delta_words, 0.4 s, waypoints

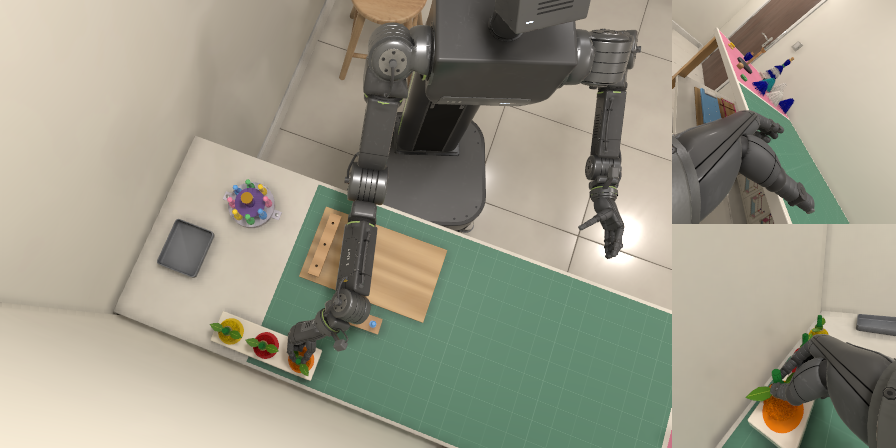R -109 1299 -45, -14 69 -71, -98 -2 17, 1, tips 13 30 105, 13 50 105, 5 37 58, -8 34 52, -17 33 48. L 629 1307 241, -66 -10 -74, -74 -8 67, 81, tips 13 10 103, 18 -89 104, 3 -89 105, -11 -90 102, -24 -88 86. Base. Camera 1384, -2 98 21, 100 2 0

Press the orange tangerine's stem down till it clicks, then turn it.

R up 4 close 1t501507498i501493498m500500497r500501497l500500497 L right 0 tipaway 0 B500500500
